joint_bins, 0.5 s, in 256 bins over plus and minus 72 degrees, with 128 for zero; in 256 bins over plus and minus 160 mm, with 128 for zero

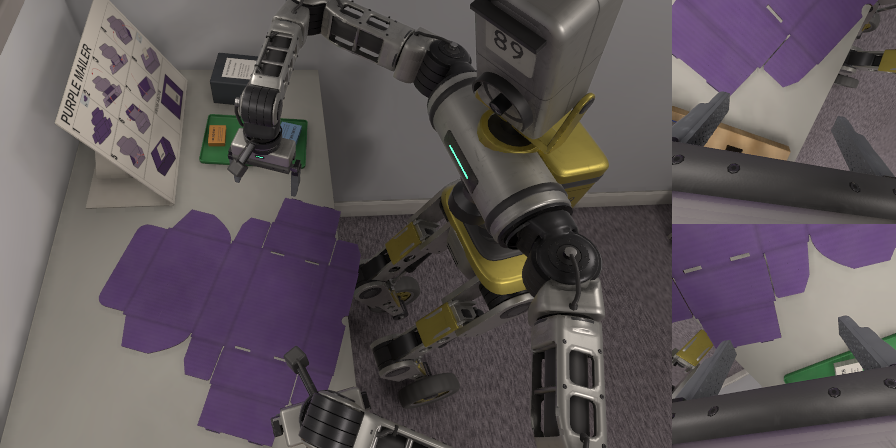R joints 97 45 -95 110 95 -88 4, 413 -169 131, 0 0 -100, 87 -49 0, 110. L joints 75 66 -71 103 99 -90 -53, 422 285 123, -4 -26 -96, -100 -1 4, 110. Torso joints 367. Base. Camera 495 419 892, -21 -50 -84, -96 27 8

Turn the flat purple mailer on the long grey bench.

128 128 128 128 127 128 128 255 151 112 102 124 120 127 103 255 130 128 128 128
